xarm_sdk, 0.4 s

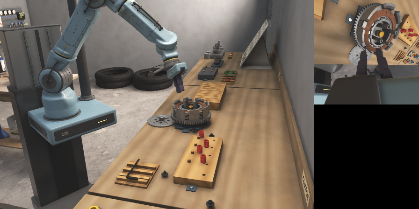R 519 307 112, 47 -12 -87, 84 -26 48, 20. Base. Camera 1305 -438 460, -73 59 -35, 64 77 -5
arm.set_servo_cartesian([519.3, 307.0, 111.8, 151.0, -1.2, 73.7])
arm.set_gripper_position(236)
base.move(0.0, 0.0, 0.0)

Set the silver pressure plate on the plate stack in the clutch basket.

arm.set_servo_cartesian([515.5, 290.0, 111.4, 155.1, -6.0, 58.4])
arm.set_gripper_position(342)
